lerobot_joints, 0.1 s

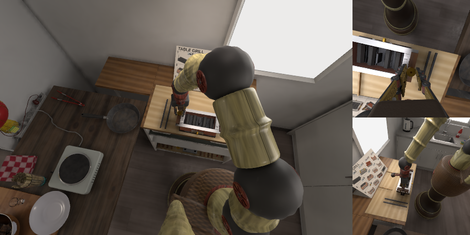R joints -40 23 39 90 1 28 -165, 441 352 161, 0 0 -100, -42 91 0, 25. Torso joints 417. Base. Camera 34 219 1045, 38 14 -91, 36 -93 0
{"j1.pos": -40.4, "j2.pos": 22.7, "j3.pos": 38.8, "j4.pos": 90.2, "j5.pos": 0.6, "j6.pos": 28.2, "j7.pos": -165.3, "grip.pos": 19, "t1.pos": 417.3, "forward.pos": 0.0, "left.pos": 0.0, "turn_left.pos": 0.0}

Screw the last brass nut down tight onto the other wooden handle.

{"j1.pos": -40.4, "j2.pos": 23.2, "j3.pos": 39.0, "j4.pos": 89.9, "j5.pos": 0.6, "j6.pos": 27.8, "j7.pos": -165.2, "grip.pos": 1, "t1.pos": 417.3, "forward.pos": 0.1, "left.pos": 0.2, "turn_left.pos": 0.0}
